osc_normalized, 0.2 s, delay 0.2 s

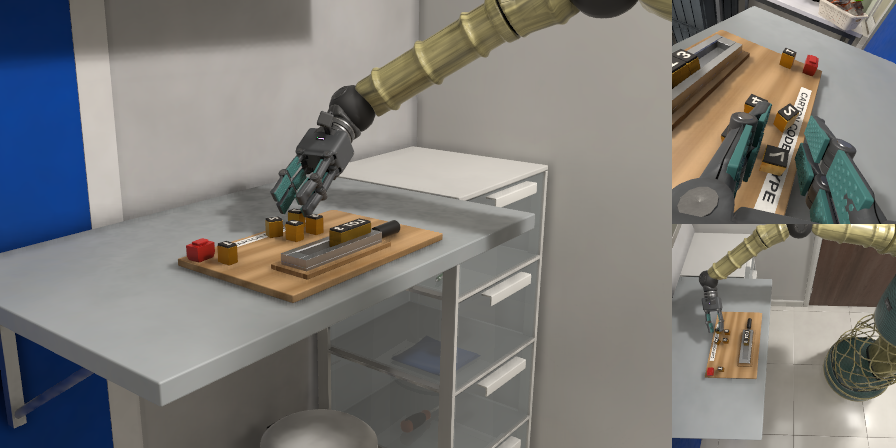R 990 -6 66, -6 84 -54, 100 7 0, 37. Camera 184 1013 402, 55 -78 -28, -82 -58 -1

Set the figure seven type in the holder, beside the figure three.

[-0.003, -0.004, -0.001, 0.000, 0.000, 0.000, 1.00]
